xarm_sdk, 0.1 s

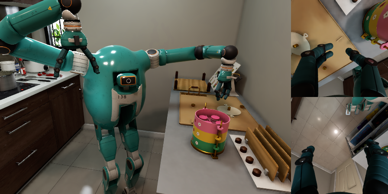R 288 -301 357, 0 0 -100, 0 100 0, 126, tips 0 -75 146, 12 74 147, -12 74 147. L 471 389 182, 0 -1 -100, 5 -100 1, 32, tips 0 25 146, 12 -24 147, -12 -24 147. Base. Camera 989 -461 519, -77 53 -36, 56 83 3
right.set_servo_cartesian([288.4, -300.8, 356.5, -179.9, -0.1, 180.0])
right.set_gripper_position(850)
right.move_thumb(0.0, -74.9, 145.6)
right.move_index(11.5, 73.6, 146.7)
right.move_middle(-11.5, 73.6, 146.7)
left.set_servo_cartesian([471.3, 388.7, 182.0, 179.6, -0.1, 2.7])
left.set_gripper_position(213)
left.move_thumb(0.0, 24.5, 145.7)
left.move_index(11.5, -24.1, 146.9)
left.move_middle(-11.5, -24.2, 147.0)
base.move(0.0, 0.0, 0.0)

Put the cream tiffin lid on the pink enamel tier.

right.set_servo_cartesian([288.5, -300.9, 356.5, -179.8, -0.1, 180.0])
left.set_servo_cartesian([457.4, 434.4, 162.0, 179.6, -0.1, 1.7])
left.move_thumb(0.0, 24.8, 145.7)
left.move_index(11.5, -24.0, 147.0)
left.move_middle(-11.5, -24.1, 147.2)
